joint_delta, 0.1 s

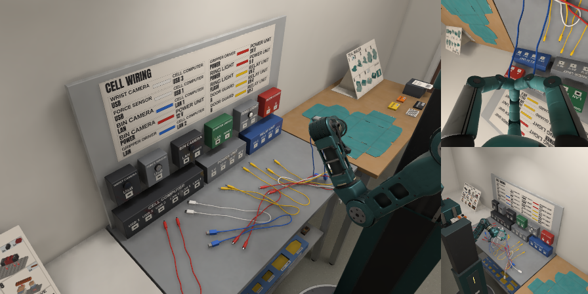R joints 104 16 121 -66 -100 -76, -188 -394 313, -60 -52 -60, 70 -70 -9, 0, tips 0 -7 138, 6 4 137, -8 4 139. Torso joints 765. Base. Camera 803 -62 976, -61 -51 -61, -64 77 1

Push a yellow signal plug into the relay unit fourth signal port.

R520493532497534497507t500514488i482490483m520488482 B500500500
